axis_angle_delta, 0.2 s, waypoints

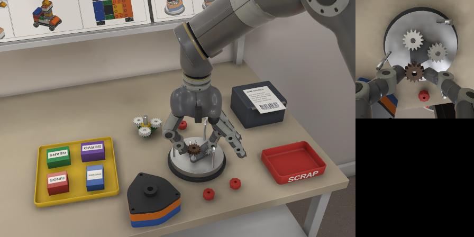R 562 230 877, 0 0 -100, -13 -99 0, 28, tips 0 -27 176, 30 107 171, 0 23 178, -30 108 169. Base. Camera -134 397 1514, 78 -14 -61, -18 -98 0

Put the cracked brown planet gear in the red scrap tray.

position: 0.0 0.0 4.4; rotation: -0.26 0.97 -0.02 0.1; gripper: 1.3; thumb: 0.0 0.8 -0.3; index: 0.0 0.1 -0.1; middle: 0.0 -1.2 -0.4; ring: 0.0 -0.8 0.5
base: 0.0 0.0 0.0
